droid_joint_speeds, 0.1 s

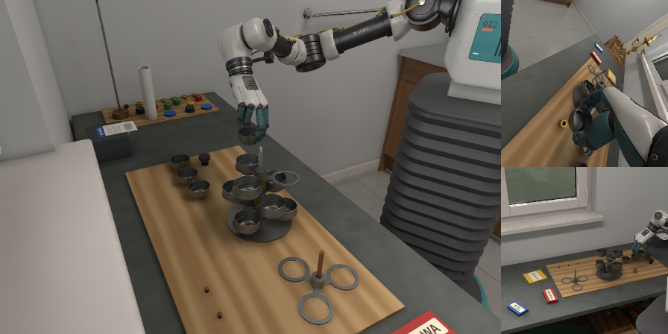R joints 25 61 94 89 -87 -62, 471 -454 933, 16 -10 -98, 39 92 -3, 48, tips 15 15 124, 24 78 126, 6 78 125, -10 43 57, -22 41 52. Torso joints 304. Base. Camera 1136 -1 1320, -71 -48 -52, -56 83 0

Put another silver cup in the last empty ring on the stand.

[0.52, -0.68, 0.19, -0.58, -0.52, 0.41, 0.66, 0.000, -0.018, 0.005, 0.000, 0.000, 0.000, 0.000, 0.015, 0.010, 0.000, 0.000, 0.000, 0.000, 0.000, 0.000, 0.000, 0.000, 0.000, 0.00]
